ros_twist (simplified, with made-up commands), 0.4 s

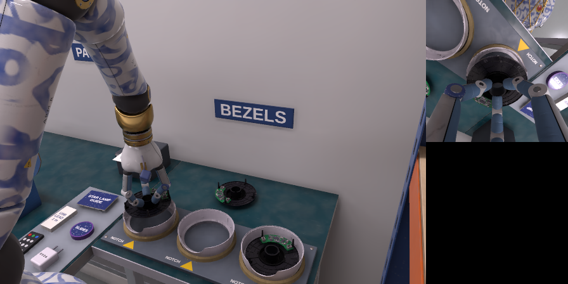R 415 -140 84, 1 3 -100, 30 95 3, 21, tips 0 -17 146, 17 10 146, -17 10 146. Base. Camera -236 -281 557, 88 -3 -47, -6 -100 -6

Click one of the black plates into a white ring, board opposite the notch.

twist: {linear: {x: -0.002, y: 0.001, z: -0.021}, angular: {x: 0.00, y: 0.00, z: 0.00}}
gripper: {position: 0.006}
thumb: {thumb_x: 0.000, thumb_y: 0.000, thumb_z: 0.000}
index: {index_x: 0.000, index_y: 0.000, index_z: 0.000}
middle: {middle_x: 0.000, middle_y: 0.000, middle_z: 0.000}
cmd_vel: {linear: {x: 0.000, y: 0.000}, angular: {z: 0.000}}
